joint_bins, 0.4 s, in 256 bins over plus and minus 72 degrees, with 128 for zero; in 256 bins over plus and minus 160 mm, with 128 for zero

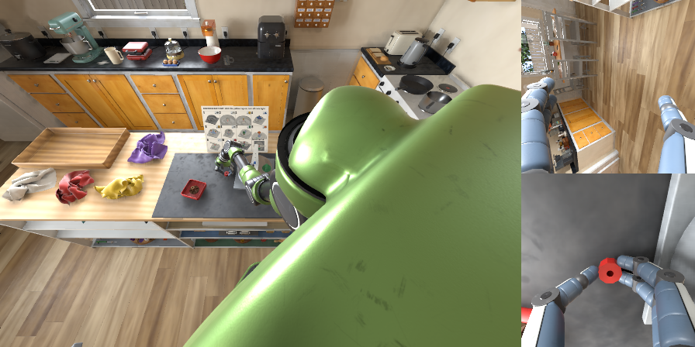R joints 28 26 53 40 -66 102, 608 -424 28, 0 0 -100, -79 -61 0, 22, tips 0 -19 144, 12 20 146, -12 19 146. L joints 30 -18 140 0 -107 0, 408 408 266, 71 41 -57, -49 -28 -82, 126, tips 0 75 145, 12 -74 147, -12 -74 147. Torso joints 768. Base. Head -54 56. Camera 75 -58 922, 33 -45 -83, -81 -59 0

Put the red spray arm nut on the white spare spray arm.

128 127 131 127 126 130 13 128 128 128 128 128 128 128 127 128 128 128 128 128 128 128 255 128 128 128 128 128 128 128 128 128 128 128 128 128 128 128
